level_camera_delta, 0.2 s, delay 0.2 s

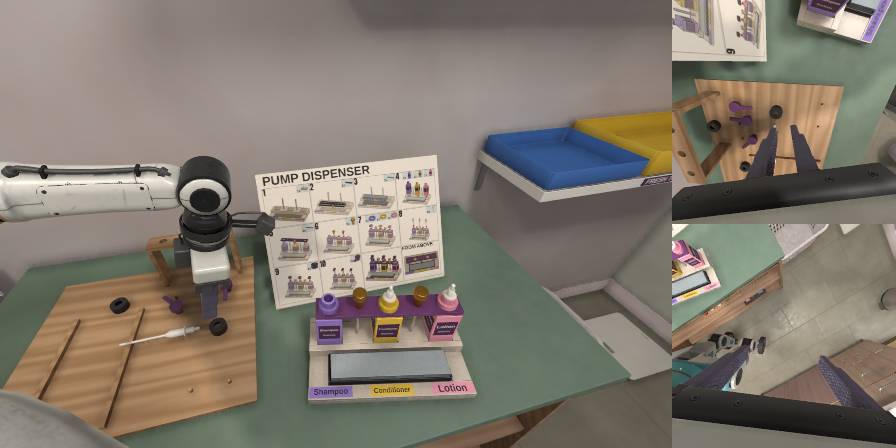R 470 188 -62, 0 100 0, 90 0 -44, 128. L -235 443 328, -25 97 0, 40 10 -91, 25. Base. Head 26 38. Camera 574, 0 62 79, 100 0 0

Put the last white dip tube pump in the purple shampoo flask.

R500500500500500500500 L452557521485517509500 B500500500
